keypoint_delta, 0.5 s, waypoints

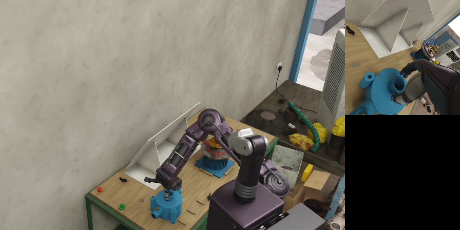R 39 1123 1135, 1 100 0, 30 0 95, 50, tips 13 9 105, 20 71 106, 5 71 106, -8 34 55, -18 33 50. Base. Camera 1238, 2 54 84, 100 -5 0

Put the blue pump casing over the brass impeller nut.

R500516500504500511498500490t500505500i500495500m500493500r500500500l500500500 B500500500
